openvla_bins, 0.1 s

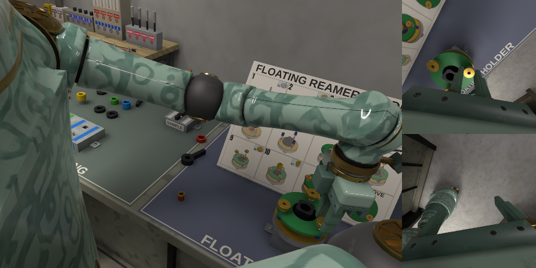R 115 367 13, -8 83 55, 19 56 -81, 110. L 227 157 536, -8 83 56, -9 55 -83, 24. Base. Camera 526, 8 -83 -55

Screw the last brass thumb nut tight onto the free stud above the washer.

128 128 128 128 128 128 255 128 128 128 125 163 151 1 128 128 128
